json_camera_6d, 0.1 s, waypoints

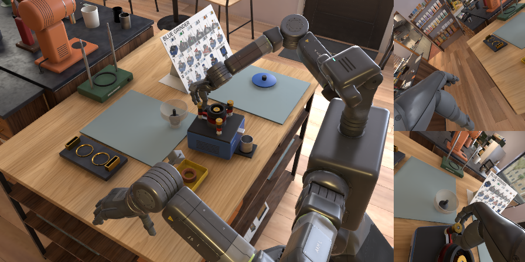R 14 -107 1526, 3 73 68, -55 -56 62, 26, tips 15 26 124, 23 67 125, 6 67 124, -10 42 58, -22 40 52. L -152 204 865, 2 73 68, 90 29 -34, 96, tips 15 12 123, 21 -106 124, 4 -106 125, -13 -107 122, -28 -104 102. Base. Camera 1142, -2 -73 -68
{"right": {"position": [0.014, -0.107, 1.526], "rotation": [-0.835, 0.393, -0.386, -0.550, -0.558, 0.622], "gripper": 0.026, "thumb": [0.015, 0.026, 0.124], "index": [0.023, 0.067, 0.125], "middle": [0.006, 0.067, 0.124], "ring": [-0.010, 0.042, 0.058], "little": [-0.022, 0.040, 0.052]}, "left": {"position": [-0.152, 0.204, 0.865], "rotation": [0.442, -0.616, 0.652, 0.897, 0.286, -0.338], "gripper": 0.096, "thumb": [0.015, 0.012, 0.123], "index": [0.021, -0.106, 0.124], "middle": [0.004, -0.106, 0.125], "ring": [-0.013, -0.107, 0.122], "little": [-0.028, -0.104, 0.102]}, "base": [0.000, 0.000, 0.000]}

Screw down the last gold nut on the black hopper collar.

{"right": {"position": [0.014, -0.106, 1.525], "rotation": [-0.359, 0.638, -0.682, -0.933, -0.227, 0.279], "gripper": 0.028, "thumb": [0.015, 0.026, 0.124], "index": [0.023, 0.068, 0.125], "middle": [0.006, 0.069, 0.124], "ring": [-0.010, 0.039, 0.064], "little": [-0.021, 0.039, 0.058]}, "left": {"position": [-0.153, 0.204, 0.865], "rotation": [0.441, -0.617, 0.651, 0.897, 0.284, -0.339], "gripper": 0.096, "thumb": [0.015, 0.012, 0.123], "index": [0.021, -0.106, 0.124], "middle": [0.004, -0.106, 0.125], "ring": [-0.013, -0.107, 0.122], "little": [-0.028, -0.104, 0.102]}, "base": [0.000, 0.000, 0.000]}
